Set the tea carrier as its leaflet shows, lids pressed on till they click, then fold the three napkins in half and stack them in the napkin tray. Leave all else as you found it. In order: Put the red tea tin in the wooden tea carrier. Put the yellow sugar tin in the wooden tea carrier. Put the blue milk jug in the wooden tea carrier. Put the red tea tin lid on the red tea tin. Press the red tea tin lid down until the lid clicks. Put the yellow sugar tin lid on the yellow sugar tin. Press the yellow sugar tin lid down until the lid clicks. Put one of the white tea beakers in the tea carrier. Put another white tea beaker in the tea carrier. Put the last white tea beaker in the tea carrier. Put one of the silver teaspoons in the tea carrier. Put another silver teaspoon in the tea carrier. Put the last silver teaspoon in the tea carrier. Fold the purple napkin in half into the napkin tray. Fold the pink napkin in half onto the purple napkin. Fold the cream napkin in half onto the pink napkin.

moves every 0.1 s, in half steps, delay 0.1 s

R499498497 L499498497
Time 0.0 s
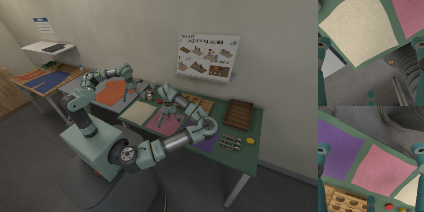C542 R491674408500600500417500556142t500418647i571541647m429541647e532634355 L422670478500600500583500444142t500582647i571459647m429459647e352621477

B501501497
B502502489
B505505477
B507507465
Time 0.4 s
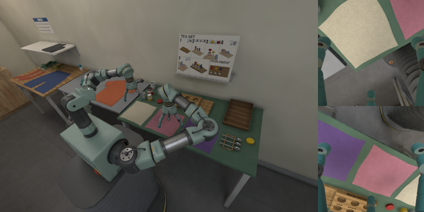C542 R492674407500600500418500557142t500418647i571541647m429541647e532634353 L425670478500600500582500443142t500582647i571459647m429459647e354621478

B510509454
B512511445
B514513437
B515514430
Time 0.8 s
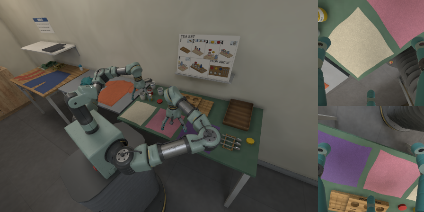C542 R499674398500600500427500569142t500418647i571541647m429541647e531634341 L442670479500600500573500432142t500582647i571459647m429459647e370621487

B516514425
B517515422
B518515421
B518515421
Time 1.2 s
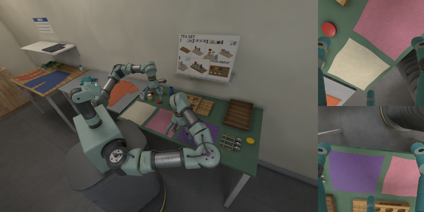C542 R506674383500600500444500583142t500418647i571541647m429541647e525634321 L469670474500600500556500417142t500582647i571459647m429459647e400621498

B517515422
B516514426
L496496499 B515513432
B513512439
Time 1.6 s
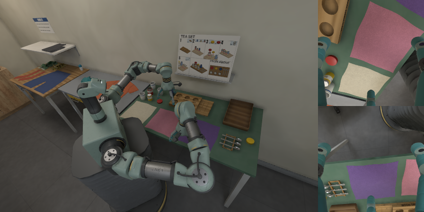C542 R510674367500600500465500593142t500418647i571541647m429541647e514634301 L494670464500600500536500407142t500582647i571459647m429459647e433621503

B511511447
B509509457
B507506468
B505504480
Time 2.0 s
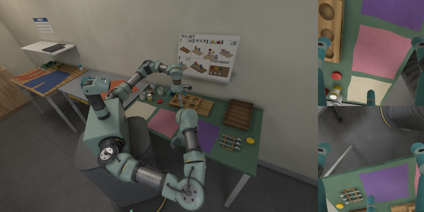C542 R510674356500600500479500598142t500418647i571541647m429541647e504634289 L509670454500600500522500402142t500582647i571459647m429459647e456621501

B502502491
hold
hold
hold
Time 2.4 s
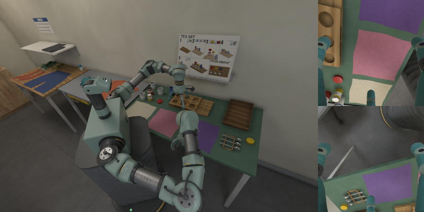C542 R510674354500600500481500598142t500418647i571541647m429541647e501634287 L512670452500600500519500402142t500582647i571459647m429459647e462621501

hold
hold
L500502504500502500500t500498501i497502501m503502501
L501504509500506500500t500491503i489506504m511506504
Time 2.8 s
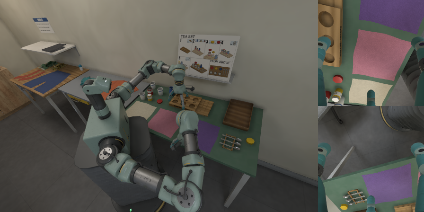C542 R510674354500600500481500598142t500418647i571541647m429541647e501634287 L512670452500600500519500402142t500582647i571459647m429459647e461621501

L503508514500510500500t500497501i496502502m504502502
L506512517500512500500t500488503i484509504m516509504
L509516521500514500500t500502498i503499498m497499498
L511518521500514500500t500501498i503498497m497498497
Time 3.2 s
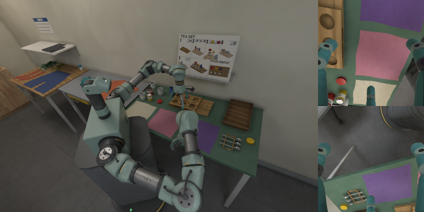C542 R510674354500600500481500598142t500418647i571541647m429541647e501634287 L513672455500600500514500401124t500572650i559466651m441466651e461622501

L510518523500514500500t500502497i505497496m495497496
L510518523501514498500t500496499
L510518523501516498500t500495499i498501499m502501499
L510518523500516500500t500494500i496502500m504502500
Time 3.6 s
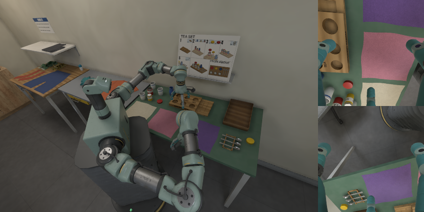C542 R510674354500600500481500598142t500418647i571541647m429541647e501634287 L515676459500600500505500400131t500573647i564463647m436463647e460623502

L510518523500516500500i496502500m504502500
L510518523500516500500i496502500m504502500
L510518523500516500500t500499500i496502500m504502500
L508518523500516500500t500499500i496503500m504503500
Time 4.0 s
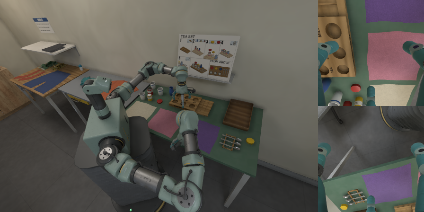C542 R510674354500600500481500598142t500418647i571541647m429541647e501634287 L517679463500600500495500400120t500568647i559466647m441466647e460625503

L508518523500516500500t500498500i496503500m504503500
L510518523501514498500t500497500i496503500m504503500
L510518523501514498500t500497500i496502500m504502500
L510518523500516500500t500493500i496502500m504502500
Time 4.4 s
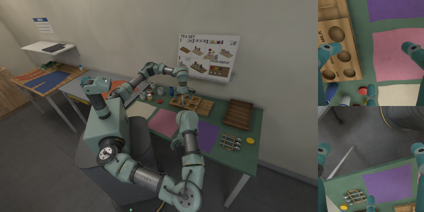C542 R510674354500600500481500598142t500418647i571541647m429541647e501634287 L519683467500600500486500401111t500565647i554469647m446469647e459627504

L510518523500516500500t500497500i496502500m504502500
L510518523500516500500t500494500i496502500m504503500
L510518523500516500500t500498500i496503500m504503500
L510518523500516500500t500494500i496503500m505502500
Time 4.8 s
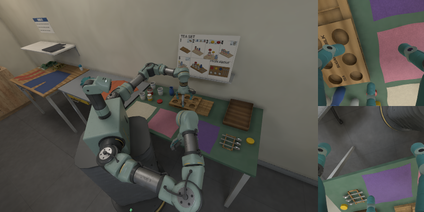C542 R510674354500600500481500598142t500418647i571541647m429541647e501634287 L521686471500600500477500403100t500559647i550471647m450472647e459628505

L510518523500514500500t500497500i495503500m505502500
L510518523501514498500t500494500i495502500m505502500
L510518523501516498500t500498500i496502500m504503500
L510518523501516498500t500494500i496502500m504503500
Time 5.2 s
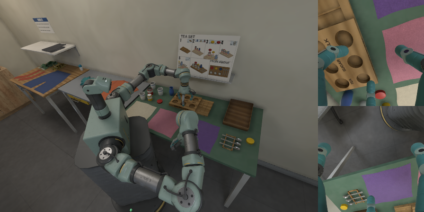C542 R510674354500600500481500598142t500418647i571541647m429541647e501634287 L523690475500600500468500405088t500554647i544474647m456474647e459630505

L510518523500516500500t500499500i496503500m504503500
L511518521500516500500t500489499i483510497m516509497
L511518521500516500500t500495500i496502500m504502500
L509518521500514500500t500495500i498501501m502501501
